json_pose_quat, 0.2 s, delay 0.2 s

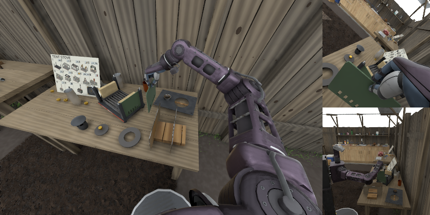R 546 -147 1011, 8 13 -99, 53 83 15, 0, tips 13 35 104, 20 43 106, 5 44 105, -8 36 47, -18 35 43. Base. Head -22 46. Camera 127 -32 1305, 64 -26 -72, -37 -93 0
{"arm": {"position": [0.546, -0.147, 1.011], "rotation": [0.018, 0.280, 0.957, 0.074], "gripper": 0.000, "thumb": [0.013, 0.035, 0.104], "index": [0.020, 0.043, 0.106], "middle": [0.005, 0.044, 0.105], "ring": [-0.008, 0.036, 0.047], "little": [-0.018, 0.035, 0.043]}, "base": [0.000, 0.000, 0.000], "head": [-0.381, 0.801]}

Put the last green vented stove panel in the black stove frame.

{"arm": {"position": [0.558, -0.144, 1.004], "rotation": [0.023, 0.281, 0.956, 0.075], "thumb": [0.018, 0.072, 0.079], "index": [0.014, 0.021, 0.093], "middle": [0.003, 0.025, 0.091]}}
